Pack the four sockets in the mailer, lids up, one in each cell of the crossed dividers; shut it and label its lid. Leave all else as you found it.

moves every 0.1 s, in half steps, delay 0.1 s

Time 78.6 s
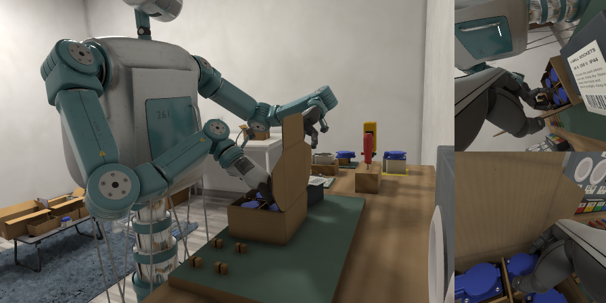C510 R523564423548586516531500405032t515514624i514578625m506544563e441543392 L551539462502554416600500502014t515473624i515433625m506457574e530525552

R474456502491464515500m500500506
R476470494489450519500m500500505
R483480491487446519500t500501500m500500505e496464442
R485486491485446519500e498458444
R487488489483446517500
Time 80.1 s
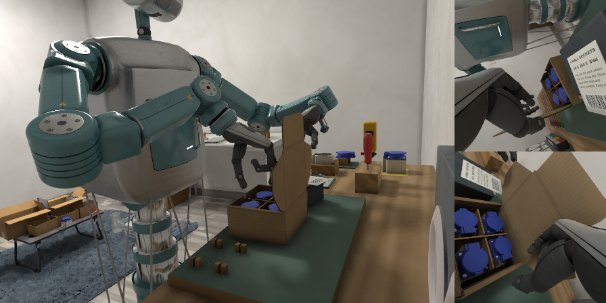C510 R514548414505599491599496511030t515515624i515577625m506543574e439515362 L551539462502554416600500502014t515473624i515433625m506457574e530525552

R506490478476444492500
R504490478477446490500
R499490480479446488500
R497490480479446486500
R498490478481446485500
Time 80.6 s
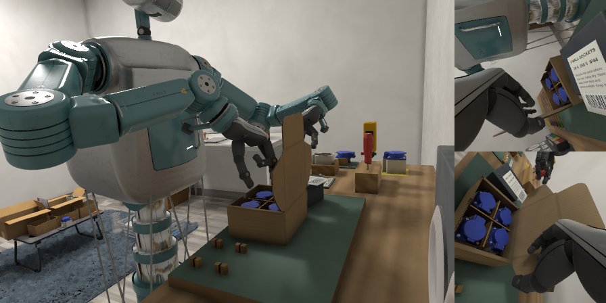C510 R515545408522594475580497560030t515515624i515578625m506543574e433506356 L551539462502554416600500502014t515473624i515433625m506457574e530525552

R496490478483446483500
R493492479485446481500
R493492479485444479500
R492494477487444479500
R490492475492444477500
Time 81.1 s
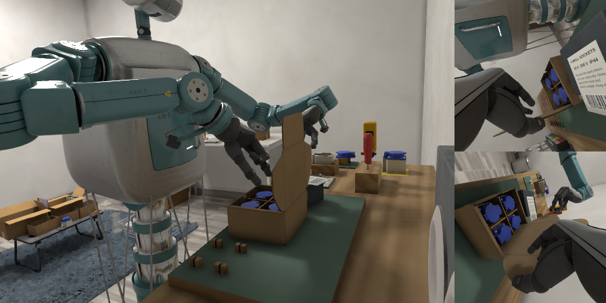C510 R515542402550584480540499592030t515515624i515578625m506543574e423499351 L551539462502554416600500502014t515473624i515433625m506457574e530525552

R490492475494444475500
R490492475496444476500
R490492477500444476500
R490494477504444476500
R493496479506446474500
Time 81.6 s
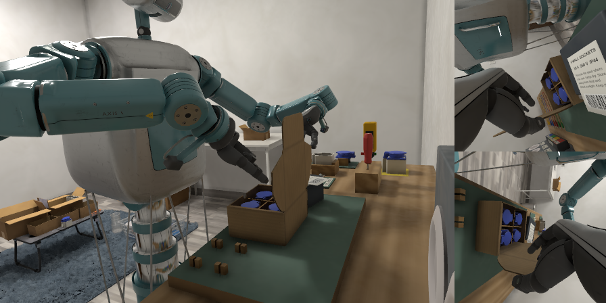C510 R513539396571570508489500599030t515515624i515578625m506543574e416498351 L551539462502554416600500502014t515473624i515433625m506457574e530525552

R497498482506448476500
R507504490505458480500e538516507
R516510501505472486500
R514510505502486494500
R506504502500494498500
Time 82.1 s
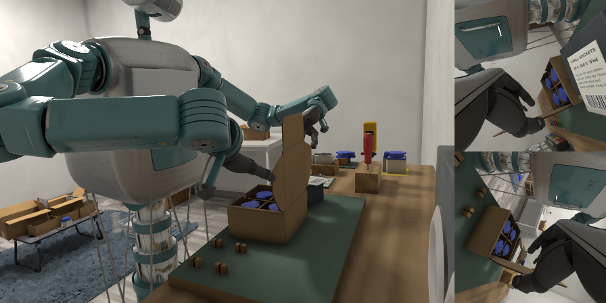C510 R513539394572555542450500587030t515515624i515578625m506543574e423504353 L551539462502554416600500502014t515473624i515433625m506457574e530525552

hold
R500500500
hold
R500502500 L500502500
R500504500e500496504 Le494496496
Re501488508 L500502500e490488495
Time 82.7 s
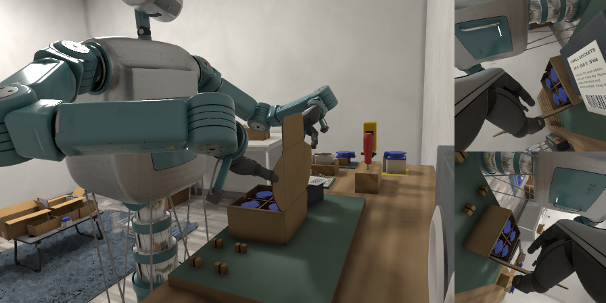C510 R514540395572554544448501585030t515515624i515578625m506543574e425505353 L551539462502554416600500502014t515473624i515433625m506457574e530525552

Re503482510 Le488478495
Re503480510 Le488476495
Re503478512 Le488472495
R500502500e503478512 Le488470495
R500500500e503478512 Le488472493
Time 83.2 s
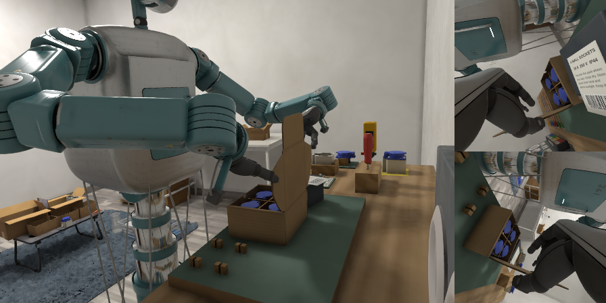C510 R514540395572554544448500585030t515515624i515578625m506543574e426500356 L551539462502554416600501502014t515473624i515433625m506457574e527519550

Re503480510 L500500500e490474493
R500500500e503484508 Le492478495
Re502488506 Le494484498
R500498500 L500498500
hold
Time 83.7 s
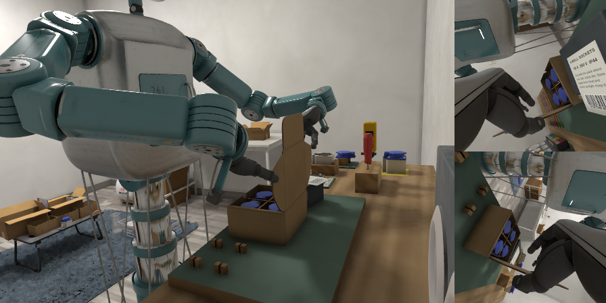C510 R514540395572554544448500585030t515515624i515578625m506543574e427495359 L551539462502554416600501502014t515473624i515433625m506457574e525513549

hold
Re498506504
Re497522512
Re497534518 L500500500
Re497538520
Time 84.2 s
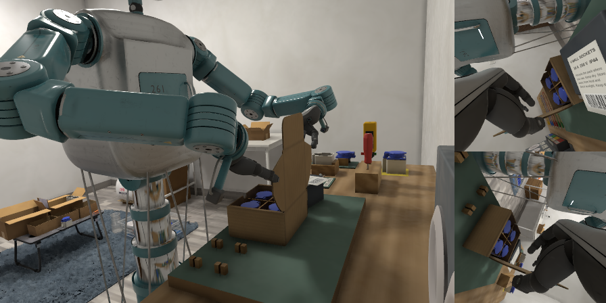C510 R514539395572554544448501585030t515515624i515578625m506543574e426497360 L552539462502554416600500502014t515473624i515433625m506457574e525512548

Re498538522
Re500538526
Re504538528
Re506538530
Re508538533
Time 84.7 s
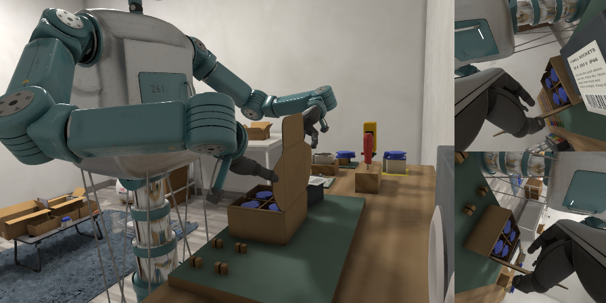C510 R514539394572554544448501585030t515515624i515578625m506543574e426508366 L552539462502554416600500502014t515473624i515433625m506457574e525512548

Re508530527
hold
hold
L500500498i500499500
R504502502t500505500i500495500 L501508488t500496500i500503500
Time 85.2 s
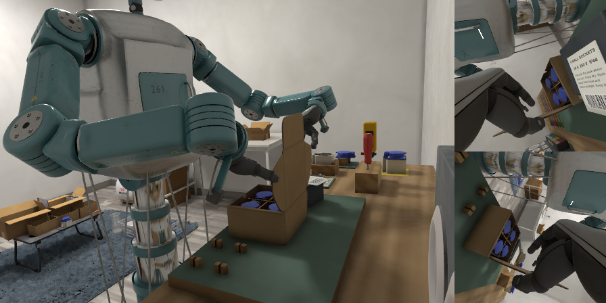C510 R514540394572554543448500585030t515515624i515578625m506543574e427514372 L551539462502554416600500502014t515473624i515433625m506457574e525512548

R508506505 L500516476
R510508507t500505500i500495500 L500520470500500498500
R510508507t500504500i500495500 L500518472t500499500i500503500
R510506507t500504500i500495500 L501510484t500502500i500503500
R512506507500502500500t500504500i500495500 Li500503500
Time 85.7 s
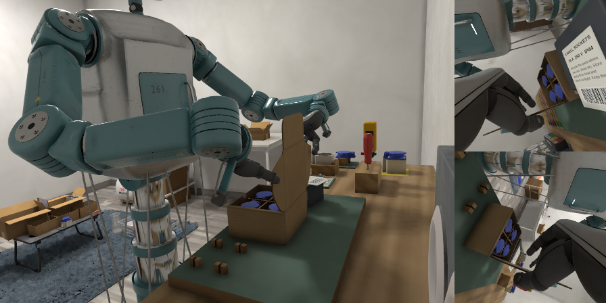C510 R516541396572554544448500585022t515521624i515572625m506543574e429514372 L552543457502555416600500502009t515470624i515436625m506457574e525514543

R512508507t500505500i500495500 Li500504500
R510508505t500505500i500495500
R508506505t500505500i500495500 Li500504500
R506506504t500505500i500495500 Li500504500
R504504502t500505500i500495500 Li500504500
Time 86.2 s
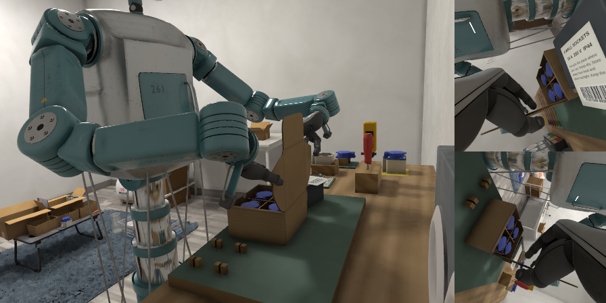C510 R519543397572554543449500586012t515527625i515565625m506543574e431515374 L552543456502554416600500502008t515472624i516441625m506457574e525514543

Rt500505500i500495500 Li501504500
Rt500505500i501495500 Li501504500
Rt500505500i501495500 Li501504500
Rt500505500i501495500 Li500504500
Rt500505500i501495500 Lt500496500i500503499
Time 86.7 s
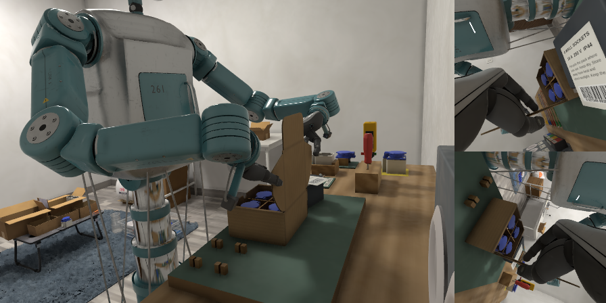C510 R519543398572554543449500586001t515534625i516558626m506543574e432515374 L552543456502554416600500502006t515472624i517446626m506457574e525514543

Rt500501500i500495500 Lt501492499i501506497m500500497
Rt500504499i500497499
Rt501508497i501493497m500500498 Lt500496499i500503499m500500497
Rt501513495i502490495m500500497 Lt500495499i501505499m500500497
Rm500500497 Lt500494499i501507498m500500497
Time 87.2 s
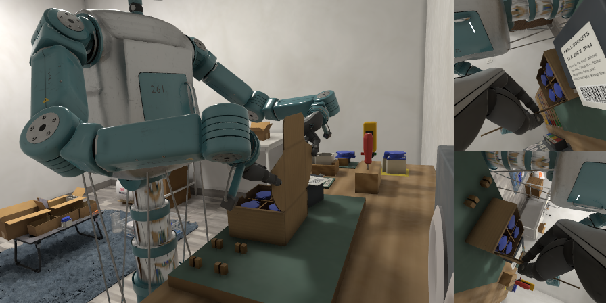C510 R519543398572554543449500586000t515537625i516554626m506543574e432515374 L552543456502555416600500502000t516467624i517449624m506457571e525514543

Rt501511496i502488495m500500497 Lt501492498i502509497m500500497
Ri502488496m500500497 Lt501491498i502509497m500500497
Rm500500497 Li502510496m500500497
R498500502500502500500m500500497 L498502500t501490497i501510496m500500497
R491500509500512500500 L488502503500490500500m500500497
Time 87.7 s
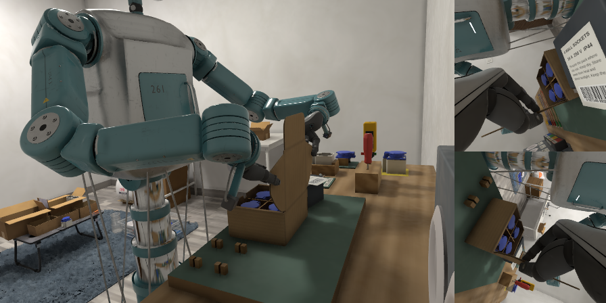C510 R519543398572554543448500586000t515539624i517553625m506544569e432515374 L552543456502554416600500502000t516466624i518450625m506457567e525514543

R481502519500526500500m500500497 L475502508500476498500m500499498
R472502532500536500500 L457502507500464498500i501510496m500499498
R471502544500544500500i501490496m500500497 L446502502498456498500
R478504559500552500500 L439504490498450498500
R487504567500556500500 L433504477498446498500t502488497i501506498
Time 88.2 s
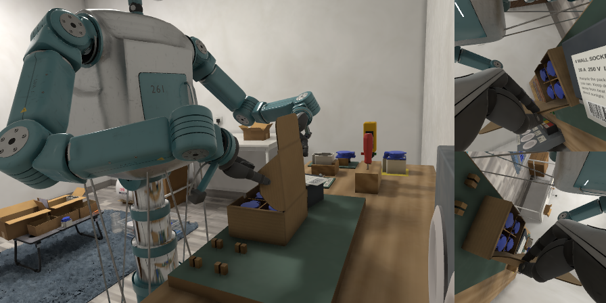C510 R514544403580555523472501596000t515537624i517551625m506544565e415520376 L545544458523555419596498526000t515467624i517454624m506456563e516518556

R497506570498556498500i501493497m500501498e448534552 L436506467498446494500
R505508567498552498500e468548576 L443510460499452490500
R500516556498538498500 L450520470499470480500
R487530545494522498500 L455532489502488468500
R476538530492506499500i502490496 L462542505507506462500
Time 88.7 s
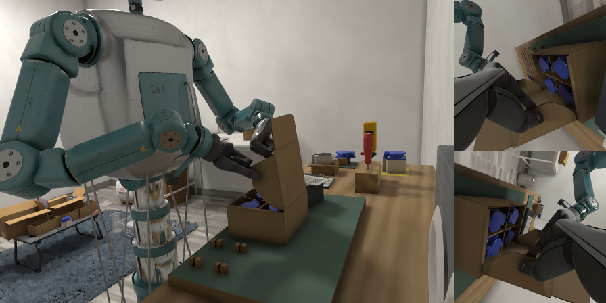C510 R513546418583554483519502598000t516538624i517552625m506545563e402529391 L531546451560550437576490564000t517467624i517453624m506456563e498527562

R473542518492494499500 L471544514511518463500
R478538504492486499500 L485540519508522469500
R480530497494482502500 L495532520506522478500
R486520495498486502500 L499518514505516488500t499488496m500499500
hold
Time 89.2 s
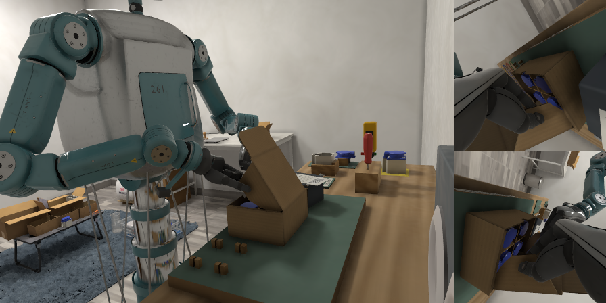C510 R507554421584551483515509599000t516538624i517553625m506545562e395528391 L525555455565534432576464554000t517467624i517452625m506456563e495525568

L500504502
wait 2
Rt500509497i501491496
Rt500504499i500496499
Rt500499500i500501500
Ri500501500 L500502500500502500500
Rt500498500i500502500
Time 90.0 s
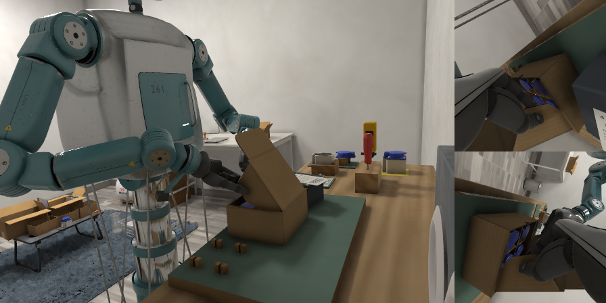C510 R506555421585551485512508599000t515538624i516553625m506545562e395527389 L525556455563534430577461551000t516467624i517451625m506455563e496523569

Rt500498500i500502500
Rt501496500i500505500m500500501
Rt500489500i499512500m500500502
Rt500482499i499517500m500499507
Rt500477499i499520500m500499504
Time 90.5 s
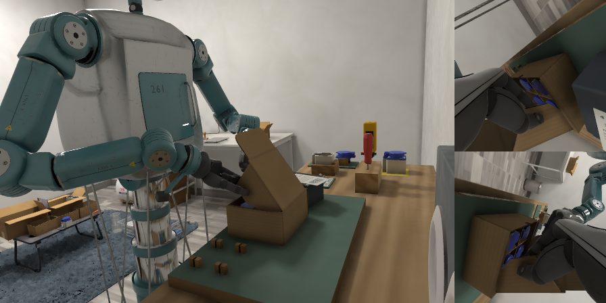C510 R506555421584552485512509599005t516531624i516559625m506545563e395527389 L525556455563533430577461551000t516467624i517451625m506455563e497523569

Rt500485500i499516500m500499507
Rt500494500m500500506
Rt500500501m500500506
hold
R498500500
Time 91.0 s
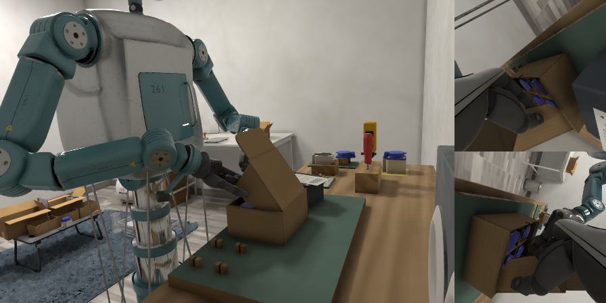C510 R506555421584552485512509599034t515512624i515580625m506543573e395527389 L525556455563533430577461551000t516467624i517451625m506455563e497523569

R484490503t500501500
R468478506
R462462503509496511500 Lt499489497i502509496
R466448498523492522500
R474430496532490534500
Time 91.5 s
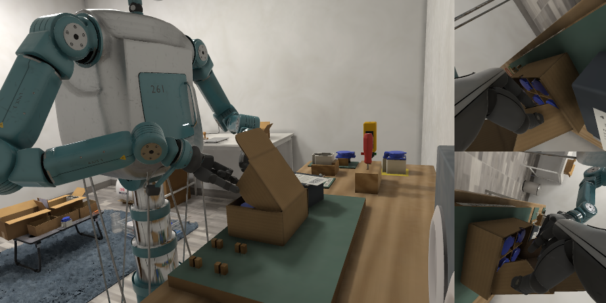C510 R500551422583554487511507599034t515513624i515580625m506544574e391524386 L525555455563533430577461551000t516467624i517451625m506455563e497523569

R480416499533490544500e550474449
R490406505528496550500e579482458
R503400514524506554500
R526410524516518553500
R550426532506528553500
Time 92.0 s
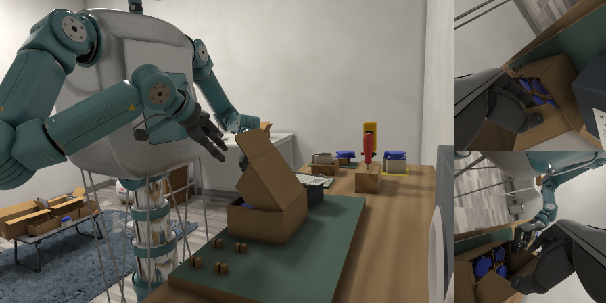C510 R495529424555583508510484598034t515513624i515580625m506544574e407518374 L525556455563533430577461551000t516467624i518451625m506455563e497523569

R569450543500534550500
R584472552499536546500
R586496558499534544500
R580516562501528540500
R544528555500518524500
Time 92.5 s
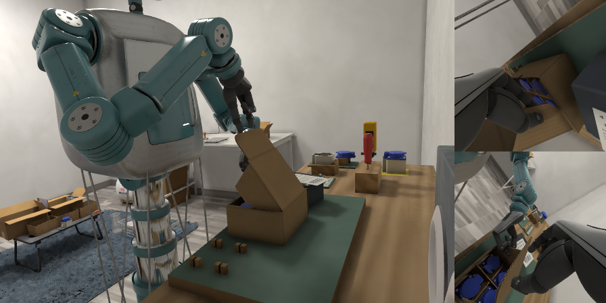C510 R512519436513599499544495590034t515513624i515580625m506544574e448511381 L525556455563533430577461551000t516467624i518451625m506455563e497523569

R501536540498508506500
R474542528495502490500
R468548522491500481500
R473554516489500479500
R479558511489500479500e450538504
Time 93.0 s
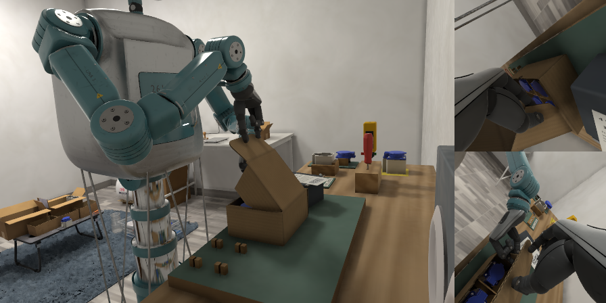C510 R513528446509599494551500586034t514513624i515580625m506544574e451515387 L525556456563534430577462550000t517466624i518450625m506455563e497523569

R490558503487500481500
R500554498489500481500
R502536498493498487500
R500518498
R500508498 L500498500
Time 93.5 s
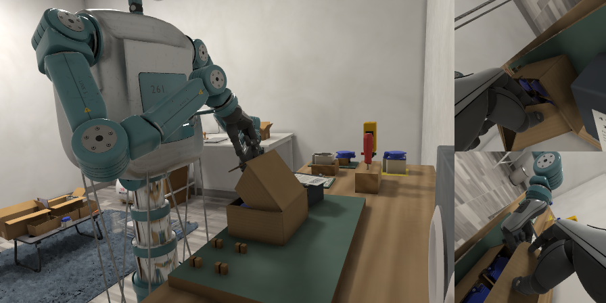C510 R511540447525596485551500586034t514513624i515580625m506544574e441522388 L525556455563534430577462551000t517465624i518450625m506455563e497523569

Rt502501500
hold
Lt497493497
Lt499497499i500504499
Lt500501500i500499500
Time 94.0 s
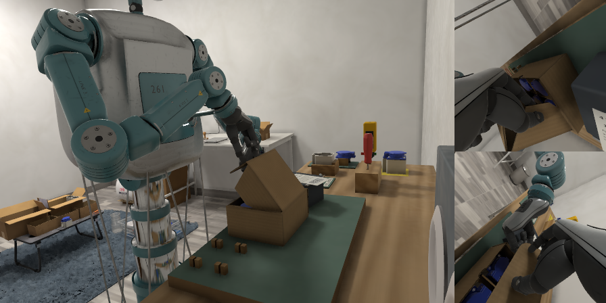C510 R511541447525596485551500586034t515513624i515580625m506544574e441522388 L525556455563534430577462551000t517465624i518450625m506455563e497523569

Lt500501500i500499500
Lt499501500i500499499
Lt499501500i500498499
Lt499504500i500493500m500500501
Lt498505500i499487499m500501505
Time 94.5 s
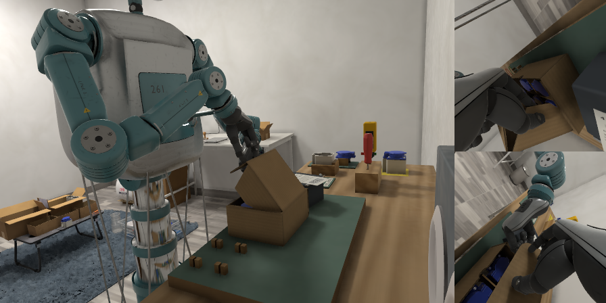C510 R511541447525596485551500586033t515514624i515580625m506544574e441522388 L525556455563534430577462551002t518468624i517448626m506455563e497523569

Lt498504500i498490500m500500506
Lt498500500m500501504
Rt501499501 Lt499497500m500502505
Lt499496500m500501504
Lm500500505
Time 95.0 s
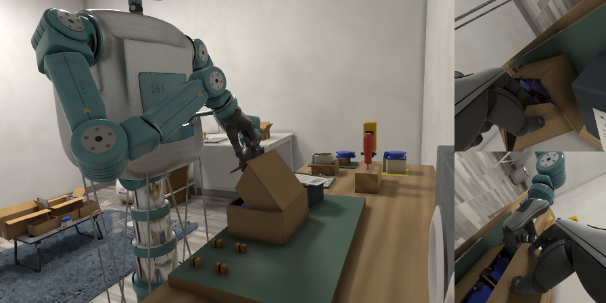C510 R511541447525596485551500586033t516514624i515580625m506544574e441522388 L525556455563534430577461550010t516471624i516437625m506456569e497523569

L491504511m500500502
Rt500499500 L480508525m500500502
L477506538504498506500
L484500549509496515500
Rt499499499 L507484547514494529500
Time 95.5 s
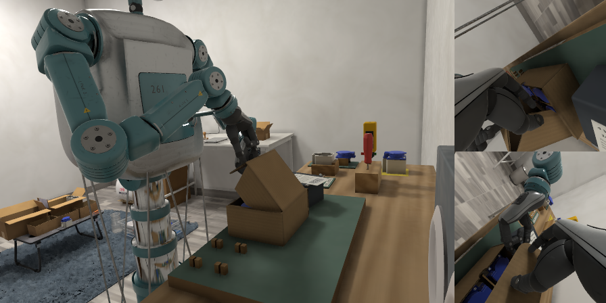C510 R511541447525596485551500586033t516514625i515580625m506544574e441522388 L522557461563536430578462551007t515469624i516437625m507457574e495521573

L529466538517490543500e543462515
L545452521512488551500
Rt499498500 L552442506508486553500
L553440492504486554500
L548442479500486554500
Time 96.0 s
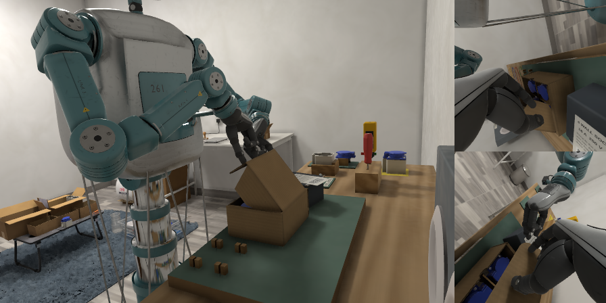C510 R511541447525596485551500586033t516514624i515581625m506544574e441521388 L528548469549565441583488555007t515469624i516437625m506457574e506512576

Rt498498500 L537446465500488556500
L525452454502492556500
L514462441506494555500
L507474432510496555500
L497488428514498555500
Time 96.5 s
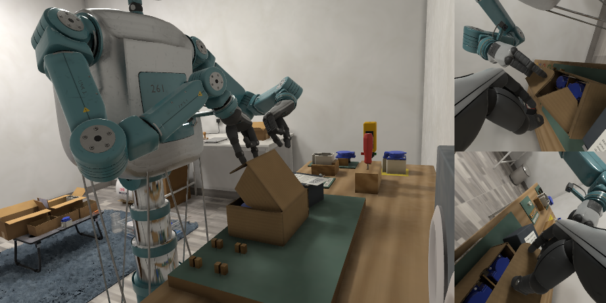C510 R511541447525596485551500586033t516514624i515580625m506544574e441522388 L536535459515583446572528563007t515469624i516437625m506457574e518513561

Rt498498501 L491500425514498553500
L485512427514498551500
L479520432513496547500
L476526448509496537500
L474528466506496523500
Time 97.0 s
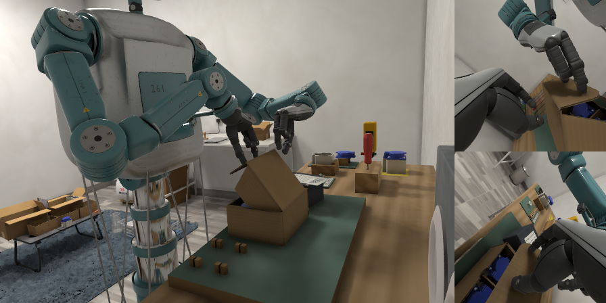C510 R511541447525596485551500586033t515514625i515580625m506544574e441522388 L531536440472586457551551570007t515469624i516437625m506457574e524516536

R498514502498500498500 L477524486503498510500
R494530504496502494500 L482518501
R494538504495502490500t499498499 L485514509
R498540500495500488500 L487514509
R502538498495500490500 L487512507
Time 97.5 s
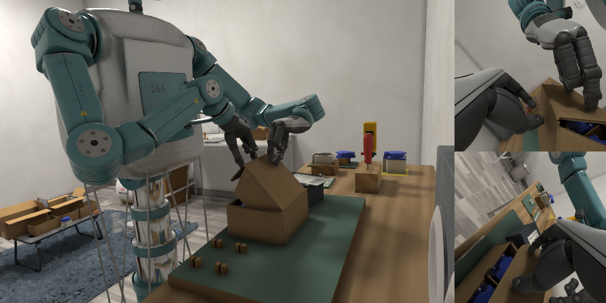C510 R510546448529594482552500585034t514513625i515580625m506544574e437524389 L525542437463584459544554572007t515469624i516437625m506457574e521519533

R502536496495500492500 L489514507
R502532498495500492500t500499500 L489514507
R500528500495500492500 L489514507
R498526500497498492500 L489514507
R498524502498498494500 L489516507t501501500
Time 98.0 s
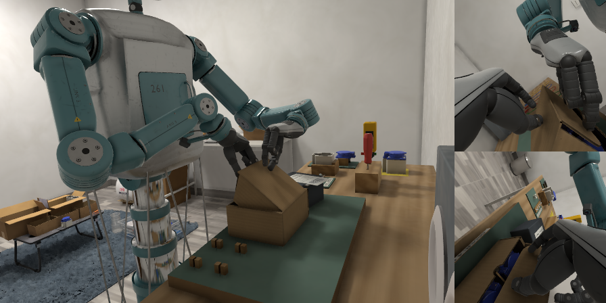C510 R511554447536590477552501585035t514512624i515580625m506544574e432526390 L522545439464584459544554572006t514468624i516437625m506457574e518521535

R498520502t500500501 L492514505
R498518502 L494512504t502502501
R494514504t500501500 L494510504
R492510505500500500500 L496510504
R487504507t499502500i500497500 L496508502t503502501
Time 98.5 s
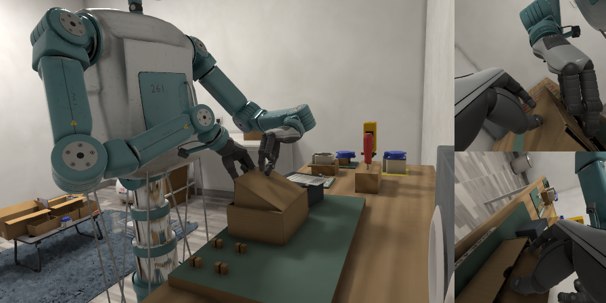C510 R510559448539589476552500586035t516512625i515581625m506544574e428528391 L520548440464584459544554572006t514468624i516437625m506457574e517522537

R485498509t500506500i501493500m500500498 L498506502t503503501
R489496507t500501500i500500501m499500500
Ri500502500
Rm500500501 L498502500t503504501
hold
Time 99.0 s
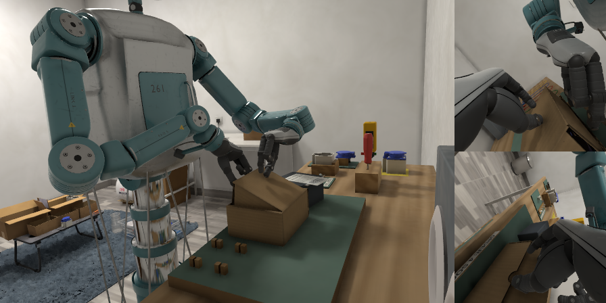C510 R507559450539589476552500585031t515515624i515579626m506543574e426529391 L520549441464584459544554572005t514467624i516437625m506457574e516522537

hold
hold
R494484498t500505500i500496500 L496508504t504504500
R486468493t500511500i500490500 L491516507
R479450480t500512500i500488500 L489524507t503504500
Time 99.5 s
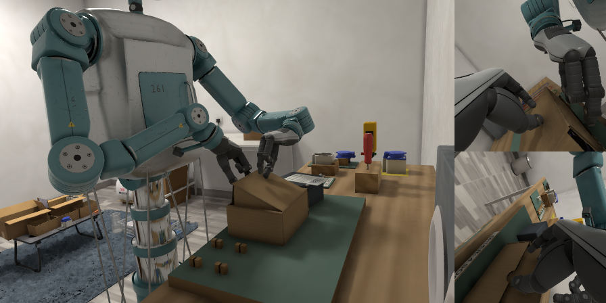C510 R506557449539589477552500585030t515516624i515578625m506544574e426528391 L519550441464584459544554572006t515468624i516437625m506457574e516523537

R476440466498502502500t500501500i500499500 L487530507t502504501
R482444439495504508500t500505499i500495499m500500499 L490534505
R488458415495504514500t500502500i500496500m500500501 L492534503
R493472399493506518500i500496500 L496528502t501503501
R498480394490508521500t499500500i500499500m500500501 L498522502
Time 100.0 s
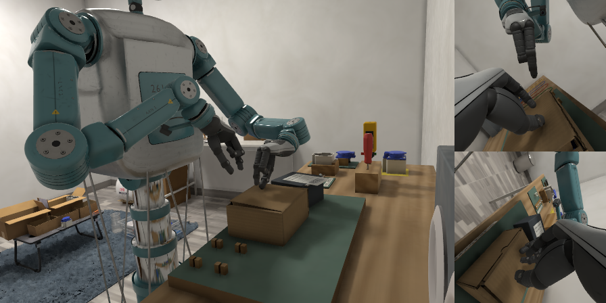C510 R501544434532591473554506584016t516525624i515568625m506543574e426522380 L517558442464584459544554572008t517470624i516437625m506457574e513525538

R500484394490508521500t500504499i500496499m500500499 L498516502t500502501
R501486400491508519500t500502500i500499500m500500499 L498512502
R500490420493506516500t500503500i500498500 Lt499502501
R500494444495504510500t500506499i500495499m500500498
R500496472498502506500t499500500i499500500m500500501 Lt498505501
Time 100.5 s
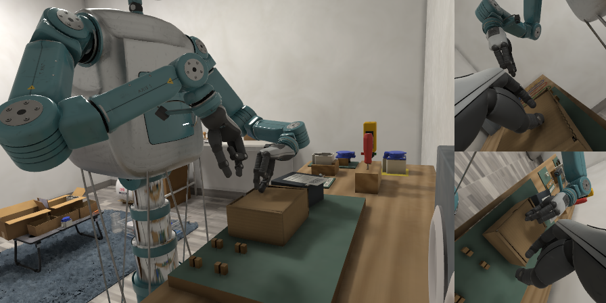C510 R500540408515592464557521580012t515528624i516566625m506543574e425510368 L517561443464584459544554572005t517467624i516437625m506457574e512526538

R501498490t500499500 L498506498
Rt500497501i500503501
Lt497507501
hold
Lt497508501
L500490498t496515501i499494500
L500460498t496522500i499489500
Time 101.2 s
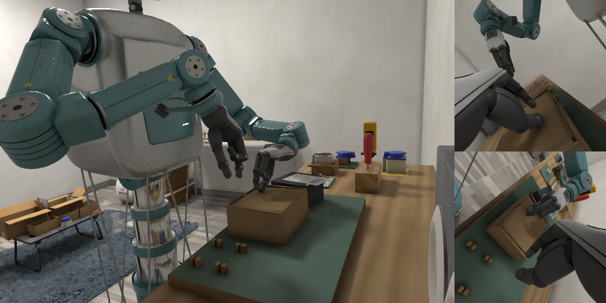C510 R500540406513592464557523579013t515527625i515567625m506543574e425508367 L517561443464584459544554572005t516467624i516437625m506457574e512526538

L514440501509494491500t498521500
L534444506524488476500t501505499i500494500
L550464508537482465500t502495500
L560486506547476457500
L562500504551472458500t501495500
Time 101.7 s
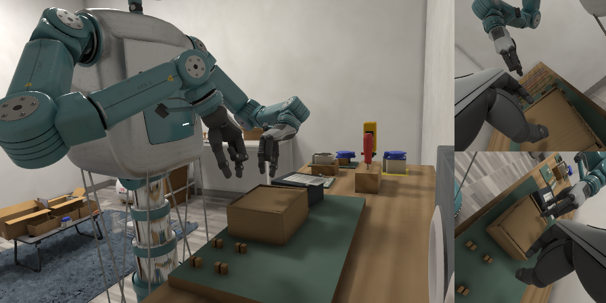C510 R500540406513592464557523579013t515527625i515567625m506543574e425508367 L523550444481594472545534583028t514485624i515427625m507457574e520519541

L562504502553470460500
L560508502557468462500
L562512504559466466500
L560516502558464470500
L556522500558464472500
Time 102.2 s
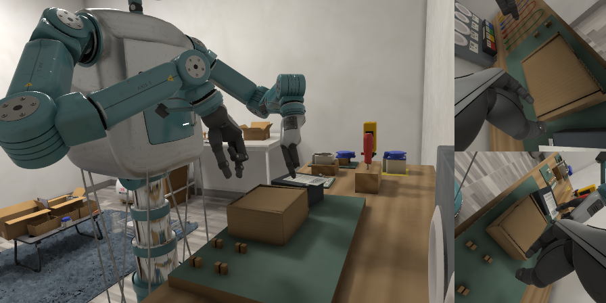C510 R500540406513592464557523579013t515527625i515567625m506543574e425508367 L542552448517596523521473594024t515480624i515427625m507457574e530509528

L549526493556466476500
L537530487551468482500
L527534486545472485500
L520536499535478490500
L515536511523486494500
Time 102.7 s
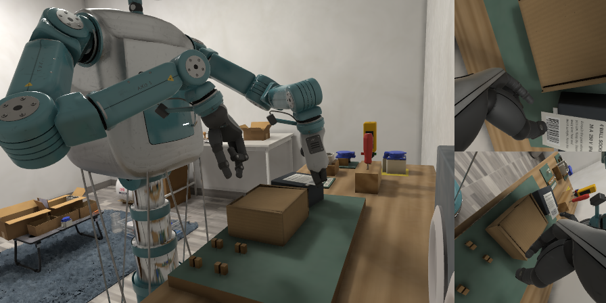C510 R500540406513592464557523579013t515527625i515567625m506543574e425508367 L554558448518567572484430570023t515480624i515427625m507457574e527500499

L507524511510494497500
hold
L498504500
hold
hold
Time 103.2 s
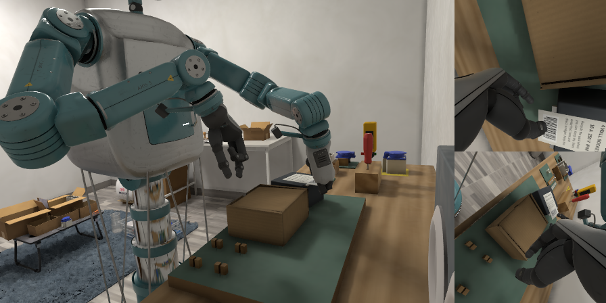C510 R500540406513592464557523579013t515527625i515567625m506543574e425508367 L556562450515559580478424560023t515480624i515427625m507457574e523499492

L500500500
L502502506t500496500i500504500
L503508516
L504512524t500496500i500504500
L504510524t500496500i500505500
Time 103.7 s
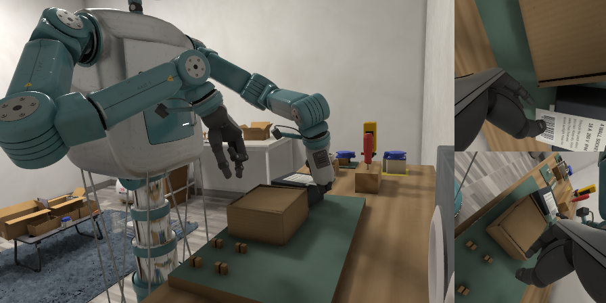C510 R500540406513592464557523579013t515527625i515567625m506543574e425508367 L556563452515559579478424561019t515477624i515430625m507457574e524500494

L503508518t500496500
Lt500496500i500505500
Lt500496500i500505500
Lt500496500i500505500
Lt500496500i500505500
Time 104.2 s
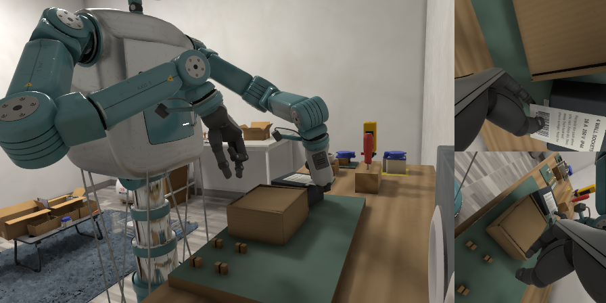C510 R500540406513592464557523579013t515527625i515567625m506543574e425508367 L557565455515559579478424561011t515472624i515436625m507457574e525502498

Lt500496500i500505500
Lt500496500i501505500
Lt500496500i501505500
Lt500496500i501505500
Lt500496500i501505500
